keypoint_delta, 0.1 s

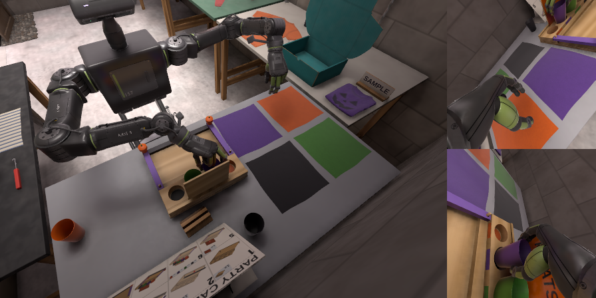R -33 622 345, 20 90 -38, 98 -21 2, 55, tips 15 11 124, 24 80 125, 6 82 126, -11 43 56, -22 42 50. L 214 581 731, 0 100 0, -21 0 98, 56, tips 15 -11 125, 24 -82 125, 6 -82 125, -10 -41 66, -21 -39 60. Base. Camera 725, 1 83 56, 100 -1 0

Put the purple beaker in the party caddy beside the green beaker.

R500506500515497501486503500t501509499i499496499m500496499r501499500l500500500 L500500500501500496499500505t500500500i500500500m500500500r500500500l500500500 B500500500
